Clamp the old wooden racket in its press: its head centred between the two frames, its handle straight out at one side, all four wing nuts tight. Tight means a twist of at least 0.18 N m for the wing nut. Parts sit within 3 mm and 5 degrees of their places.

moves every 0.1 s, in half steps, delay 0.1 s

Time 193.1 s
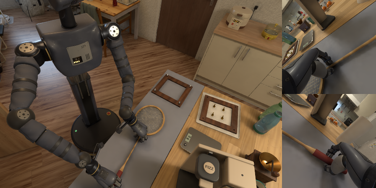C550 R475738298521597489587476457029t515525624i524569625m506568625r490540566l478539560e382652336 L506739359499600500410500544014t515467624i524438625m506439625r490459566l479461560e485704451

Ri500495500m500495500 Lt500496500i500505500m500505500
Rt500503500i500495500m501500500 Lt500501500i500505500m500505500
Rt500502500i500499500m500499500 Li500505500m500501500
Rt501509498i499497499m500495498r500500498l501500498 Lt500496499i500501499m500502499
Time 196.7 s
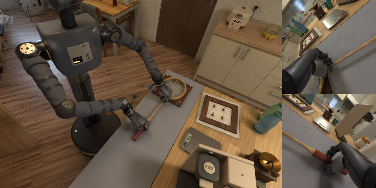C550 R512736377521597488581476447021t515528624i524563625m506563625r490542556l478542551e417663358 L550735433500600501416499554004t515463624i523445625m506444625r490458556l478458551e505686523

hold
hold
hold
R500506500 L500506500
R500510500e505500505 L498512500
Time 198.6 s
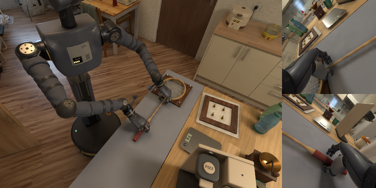C550 R513737376521597488581476447041t515519624i524575626m506575626r490540561l478541554e418663358 L550737433500600502416499554024t515473624i523434625m506433625r490460561l478460555e504687523

Rr500500502l500500503 Lr500500502l501501504
Rr500500502l500500502 Lr500500502l500500502
R498486500r500500502 L500486500r500500502l500500502
R498462500r500500502e494488487 L500462500r500500502
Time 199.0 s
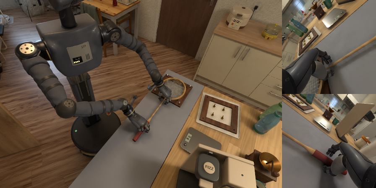C550 R512737376521597488581476447042t515518624i524575626m506575626r490540564l478540559e418663358 L550737433500600502416499554026t515473624i523433625m506433625r490460564l479461559e504687523

R500442500r500500502 L500444500r500500502
R498432498 L500434502498500498500
R479430485 L518436519493508495500
R453430466 L542444545488520490500
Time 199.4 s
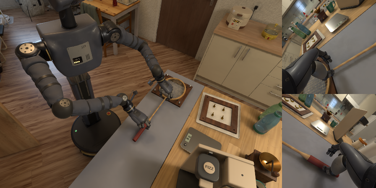C550 R512724376521597488581476447042t515518624i524575626m506575626r490540566l478539559e417657355 L551724434502600500417501555026t515474624i523433625m506433625r490460566l478461560e507683525

R430432447 L560452565483530485500
R416436438 L570460575478538481500e467434577
R423450442 L570468573478536481500e468446558
R448468460 L562474562481528485500e482454538
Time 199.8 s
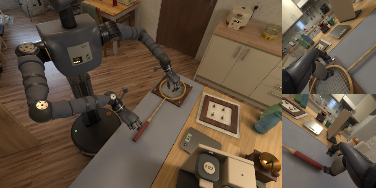C550 R496709364522597488581475447042t515518624i524575626m506575626r490540566l478539559e403646342 L565715448511598485433519572026t515474624i523433625m506433625r490460566l478461560e504669540

R467480473 L554480552485522486500
R476486480 L553484550488520488500
R486490488 L551484548488522488500
L540484542488520488500
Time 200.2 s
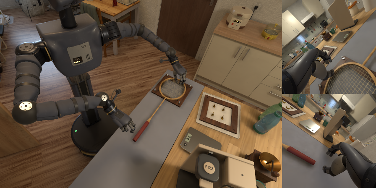C550 R489705359521597488581476447042t515518624i524575626m506575626r490540566l478539559e392641337 L578710459517594472449533580026t515474624i523433625m506433625r490460566l478461560e501662546

L520490521491512493500
L505498505
hold
L498500498
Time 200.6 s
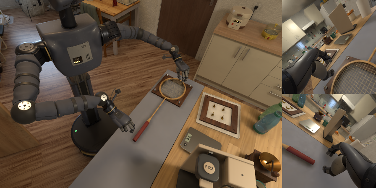C550 R489705359521597488581476447042t515518624i524575626m506575626r490540566l478539559e391641337 L582708463518592465457539581026t515474624i523433625m506433625r490460566l478461560e499668544

hold
hold
hold
R499504504506502499500
R498508513514504498500
